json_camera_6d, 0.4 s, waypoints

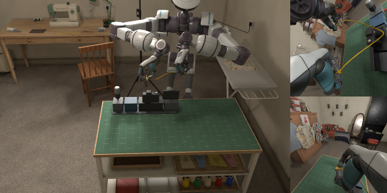R 12 -115 1830, 2 99 13, -100 3 -3, 0, tips 26 44 133, 28 70 136, 9 56 77. L 285 -159 1891, 41 88 25, 67 -48 56, 0, tips 24 -43 133, 27 -70 135, 9 -56 78. Base. Camera 1319, -1 -81 -58
{"right": {"position": [0.012, -0.115, 1.830], "rotation": [0.033, 0.128, -0.991, -0.999, 0.026, -0.030], "gripper": 0.000, "thumb": [0.026, 0.044, 0.133], "index": [0.028, 0.070, 0.136], "middle": [0.009, 0.056, 0.077]}, "left": {"position": [0.285, -0.159, 1.891], "rotation": [-0.613, 0.064, 0.787, 0.674, -0.477, 0.564], "gripper": 0.000, "thumb": [0.024, -0.043, 0.133], "index": [0.027, -0.070, 0.135], "middle": [0.009, -0.056, 0.078]}, "base": [0.000, 0.000, 0.000]}

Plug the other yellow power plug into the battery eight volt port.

{"right": {"position": [-0.039, -0.136, 1.837], "rotation": [0.023, 0.137, -0.990, -1.000, 0.012, -0.022], "gripper": 0.000, "thumb": [0.027, 0.054, 0.128], "index": [0.029, 0.059, 0.129], "middle": [0.009, 0.056, 0.078]}, "left": {"position": [0.247, -0.166, 1.873], "rotation": [-0.566, 0.043, 0.823, 0.723, -0.453, 0.521], "gripper": 0.000, "thumb": [0.025, -0.053, 0.129], "index": [0.030, -0.058, 0.127], "middle": [0.009, -0.056, 0.078]}, "base": [0.000, 0.000, 0.000]}
